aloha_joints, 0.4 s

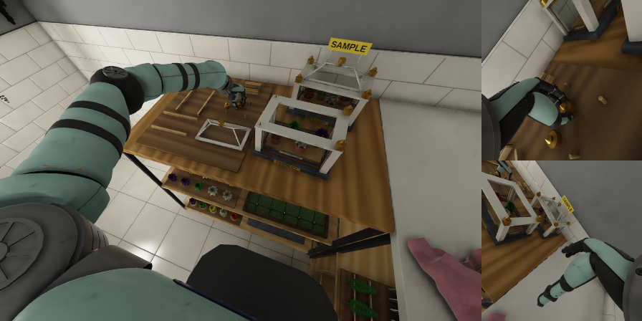R joints -32 113 66 122 120 -77 58, 428 -300 287, 0 0 -100, 98 20 0, 81, tips 13 -10 103, 18 89 104, 3 90 105. L joints 89 52 -96 57 115 -37 9, 703 261 30, 0 0 -100, -94 35 0, 15, tips 12 -25 104, 21 -54 105, 5 -52 104. Torso joints 205. Base. Head 20 47. Camera 156 27 493, 50 23 -83, 34 -94 -6
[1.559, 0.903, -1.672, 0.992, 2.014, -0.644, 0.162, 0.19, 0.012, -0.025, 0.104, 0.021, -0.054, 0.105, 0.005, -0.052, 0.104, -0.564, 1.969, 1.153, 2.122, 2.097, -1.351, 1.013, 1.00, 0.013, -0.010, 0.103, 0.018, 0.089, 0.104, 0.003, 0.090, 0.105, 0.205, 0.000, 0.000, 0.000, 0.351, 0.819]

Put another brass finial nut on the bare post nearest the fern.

[1.745, 0.969, -1.769, 1.174, 1.977, -0.706, 0.380, 0.00, 0.015, -0.048, 0.094, 0.018, -0.039, 0.100, 0.005, -0.042, 0.099, -0.564, 1.968, 1.153, 2.122, 2.097, -1.351, 1.013, 1.00, 0.013, -0.010, 0.103, 0.018, 0.089, 0.104, 0.003, 0.090, 0.105, 0.205, 0.000, 0.000, 0.000, 0.348, 0.820]
